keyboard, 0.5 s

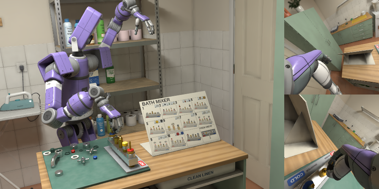R -175 554 1506, 0 100 0, 76 0 -65, 17, tips 16 30 124, 23 63 125, 6 62 126, -10 43 56. L 2 88 2011, 0 100 0, -84 0 55, 96, tips 15 12 123, 21 -106 124, 4 -106 125, -13 -107 122. Base. Camera 704, -2 24 97, 100 7 0

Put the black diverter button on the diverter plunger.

R> f6 w1 x14
